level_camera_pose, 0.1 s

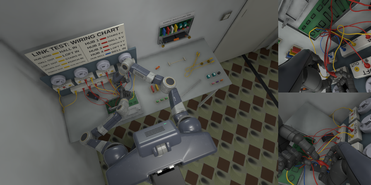R -176 1236 549, 18 98 -2, -97 17 -19, 0, tips 18 35 107, 19 55 108, 6 45 63, -10 43 56, -22 42 51. L -160 1226 506, -17 -2 99, -25 -97 -6, 16, tips 15 -25 124, 15 -69 125, 6 -43 74, -10 -40 66, -21 -39 59. Base. Camera 1474, -3 93 36, 100 3 0
R456809387518598498403517481000t500500500i500500500m500500500r500500500l500500500 L460807376483498599475403494016t500500500i500500500m500500500r500500500l500500500 B500500500

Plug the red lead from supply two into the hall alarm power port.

Rt500511495i503486489 L458807379484499599475403494016l500500499
